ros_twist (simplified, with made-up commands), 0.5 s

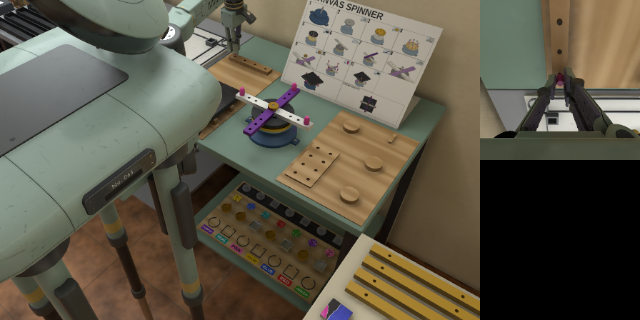R 835 295 54, 0 0 -100, -100 1 0, 14. Base. Camera -212 -548 836, 55 44 -71, 61 -79 -1

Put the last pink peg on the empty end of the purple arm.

twist: {linear: {x: -0.136, y: -0.129, z: 0.094}, angular: {x: 0.00, y: 0.00, z: 0.00}}
gripper: {position: 0.007}
cmd_vel: {linear: {x: 0.000, y: 0.000}, angular: {z: 0.000}}
